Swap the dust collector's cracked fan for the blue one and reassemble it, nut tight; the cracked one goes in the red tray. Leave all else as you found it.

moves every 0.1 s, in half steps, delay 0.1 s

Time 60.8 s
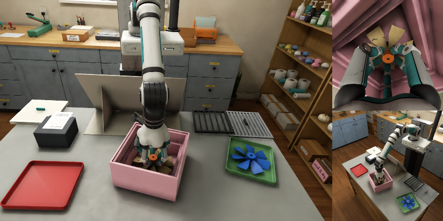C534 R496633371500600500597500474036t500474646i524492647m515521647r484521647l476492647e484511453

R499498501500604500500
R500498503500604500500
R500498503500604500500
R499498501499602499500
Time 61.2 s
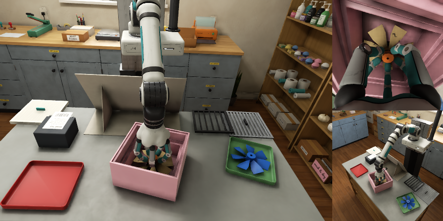C534 R496633371500600500549500413036t500474646i524492647m515521647r485521647l476492647e484511453

R497498503499602499500
R497498503500604500500
R497498503500604500500
R499498501500604500500
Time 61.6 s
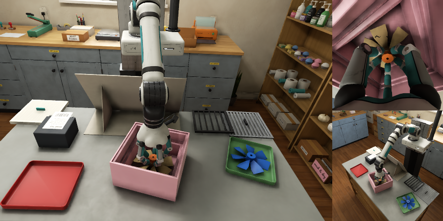C534 R496633371500600500473500404036t500474646i524492647m515521647r485521647l476492647e484511453

R499498501500604500500
R499498501500604500500
R499498501500604500500
R497498503500604500500
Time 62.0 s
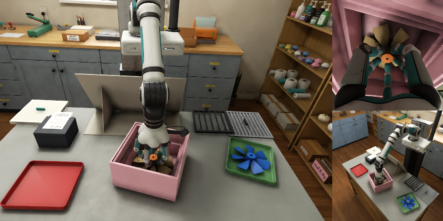C534 R496633371500600500412500452036t500474646i524492647m515521647r485521647l476492647e484511453

R497498503499604499500
R499498501499604499500
R499498501500604500500
R500498503500604500500
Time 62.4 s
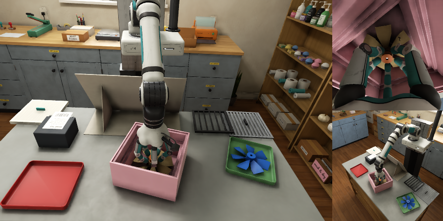C534 R496633371500600500404500529036t500474646i524492647m515521647r485521647l476492647e483511453

R500498503500604500500
R497498503500602500500
R497498503500576500500
R499498501500534500500
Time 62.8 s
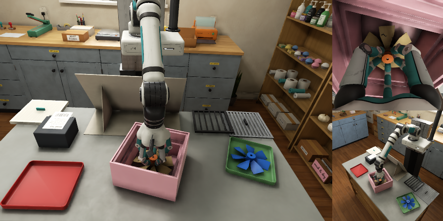C534 R496633371500600500453500588036t500474646i524492647m515521647r485521647l476492647e484511453

hold
hold
Ri499500500m499498499r500499500
Rt500503500i496501500m497495499r502496500l504501500
R497498503500498500500t500505500i495502500r503495500l505502500
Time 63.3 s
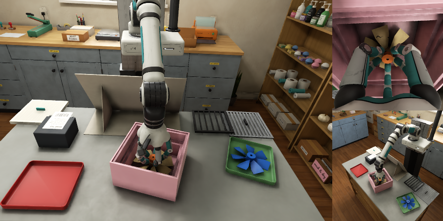C534 R496633371500600500466500594036t500474646i524492647m515521647r485521647l476492647e484511453

R497498503500494500500i495502500m497496500r503495500l505502500
R499496501499484499500t500504500i496501500m498497500l504502500
R499498501499448499500t500502499i496501498m498496498r504496497l504502498
R499498501500414500500t500505497i491502495m495492495r507492494l508503495
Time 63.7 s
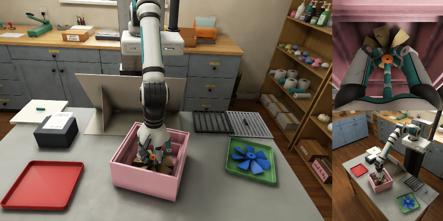C534 R496633371500600500461500592028t500478647i520494647m512518647r487518648l479493647e484511453

R499498501500400500500l509503495
R499496501500396500500t500506496i490503494m494492494r507491494l510504494
R499496501500396500500t500507496i489503494m493491494r508491494l510504494
R499496501500396500500
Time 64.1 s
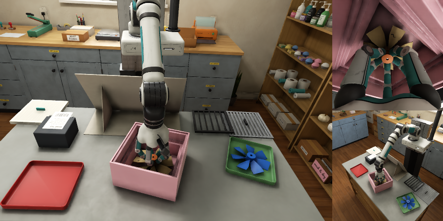C534 R496633371500600500410500544025t500479646i519494646m512516646r487516646l480493646e484511453

R499496501499396499500t500506497m494491495
R497496503499396499500
R497496503500396500500
R499496501500396500500
